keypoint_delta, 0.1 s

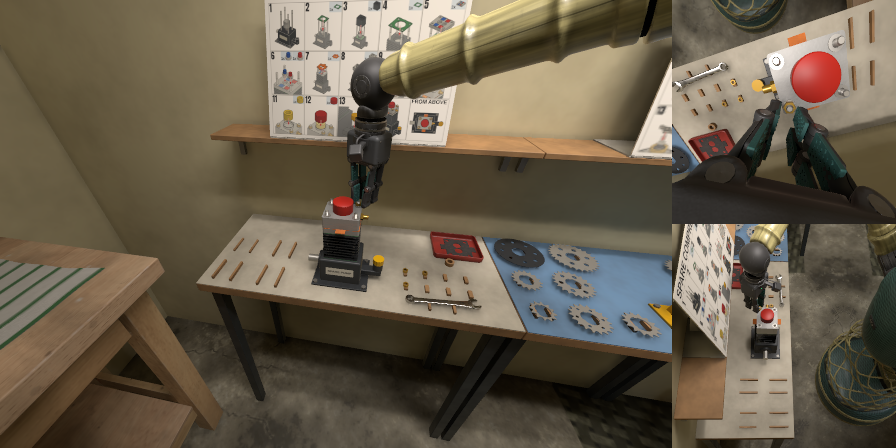R 67 288 532, -1 100 0, -73 -1 68, 19. Camera 508, 0 57 82, 100 0 0

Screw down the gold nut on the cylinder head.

R493499504508501515490500485
